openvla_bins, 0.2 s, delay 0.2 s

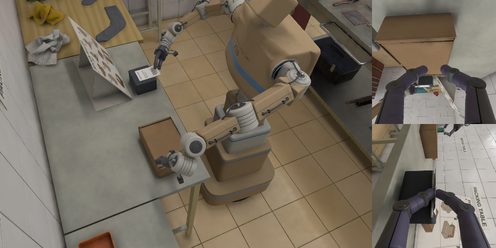R -158 -293 1600, -24 81 -54, -5 -57 -82, 0, tips 0 -6 146, 0 8 147. L -75 128 1216, -30 -1 96, -91 31 -28, 21, tips 0 19 146, 0 -19 147. Base. Camera 1189, 5 -60 -80

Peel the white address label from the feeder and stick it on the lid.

133 117 117 130 129 128 0 128 129 127 128 128 128 128 128 128 128 128 128 44 128 128 128 128 128 128 128 128 128
